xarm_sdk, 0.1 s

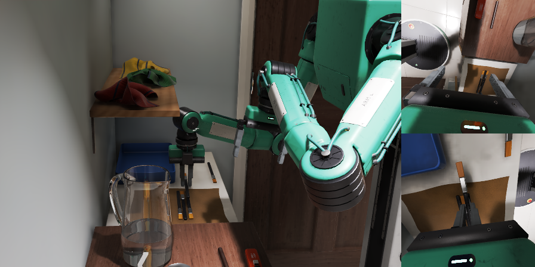R 540 -130 48, -1 0 -100, -100 0 1, 12. L 375 132 234, 18 0 -98, 98 0 18, 110. Base. Camera 639 1175 618, -10 -95 -30, -99 10 2
right.set_servo_cartesian([540.0, -129.9, 48.1, 179.7, 0.0, -90.2])
right.set_gripper_position(92)
left.set_servo_cartesian([374.5, 132.3, 233.7, 169.9, -0.1, 90.2])
left.set_gripper_position(850)
base.move(0.0, 0.0, 0.0)

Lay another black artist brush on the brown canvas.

right.set_servo_cartesian([549.6, -92.6, 45.9, 179.8, 0.1, -90.2])
right.set_gripper_position(70)
left.set_servo_cartesian([374.5, 132.4, 233.6, 169.8, -0.1, 90.2])
base.move(0.0, -0.1, 0.0)
